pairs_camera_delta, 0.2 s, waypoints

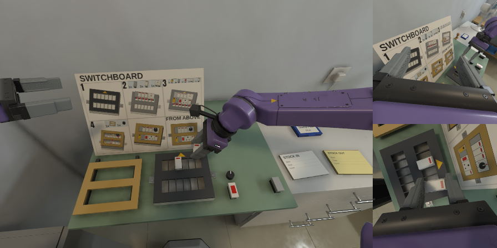R 32 79 525, -49 54 68, 7 -76 65, 44. L -303 -74 389, 75 -26 61, 63 57 -53, 94. Base. Camera 555, 0 -66 -76

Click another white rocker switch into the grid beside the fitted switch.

R: position x=-60 y=+13 z=-5 rotation rx=+0.0 ry=-4.5 rz=-4.4 grip=-10 | L: position x=+0 y=+0 z=+0 | base forward=+0 left=+0 turn_left=+0.0
